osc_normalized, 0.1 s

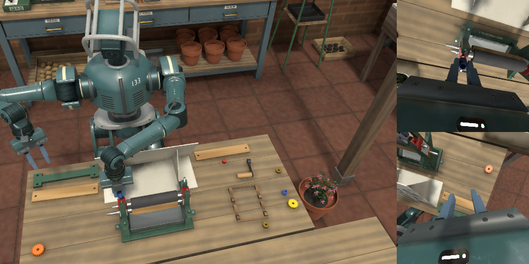R 383 -327 316, 37 21 -90, 49 -87 0, 37. L 523 -65 243, -1 0 -100, 0 100 0, 18. Base. Camera 1301 -16 1372, -66 20 -73, 24 97 5

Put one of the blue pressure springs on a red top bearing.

[0.000, 0.000, 0.000, 0.000, 0.000, 0.000, 0.32, -0.002, -0.001, -0.012, 0.000, 0.000, 0.000, 1.00, 0.000, 0.000, 0.000]
